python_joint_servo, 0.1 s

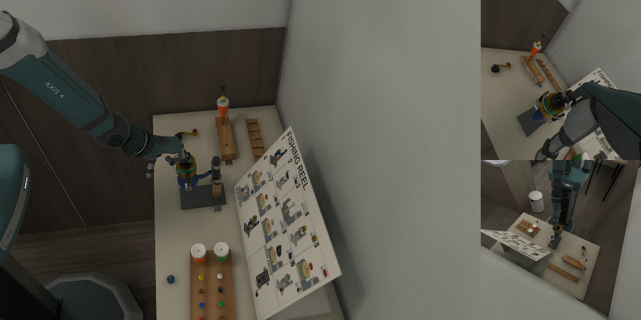R joints -22 22 135 -14 0, 473 181 200, 0 0 -100, 93 37 0, 71, tips 15 -12 123, 15 103 124, 7 44 74. Torso joints 737. Base. Camera 556 -442 973, 10 63 -77, 99 -12 4
arm.servo_j([-0.378, 0.391, 2.348, -0.241, 0.001])
arm.gripper.move(0.071)
arm.move_thumb(0.015, -0.012, 0.123)
arm.move_index(0.015, 0.103, 0.124)
arm.move_middle(0.007, 0.044, 0.074)
torso.move(0.737)
base.move(0.000, 0.000, 0.000)

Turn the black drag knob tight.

arm.servo_j([-0.372, 0.386, 2.361, -0.249, 0.000])
arm.gripper.move(0.070)
arm.move_index(0.015, 0.106, 0.123)
arm.move_middle(0.007, 0.043, 0.074)
